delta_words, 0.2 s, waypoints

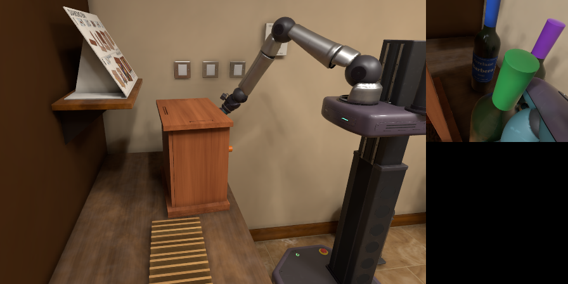R -11 455 1308, -24 91 -34, -82 0 58, 71, tips 15 6 125, 21 95 127, 3 89 125, -12 91 122, -28 93 108. Base. Camera 631, 1 37 93, 100 -2 0

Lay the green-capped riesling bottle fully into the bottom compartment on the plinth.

R left 1 up 22 away 1 tipaway 0 close 15t504548488i499480501m501484497r500500500l500499501 B500500500
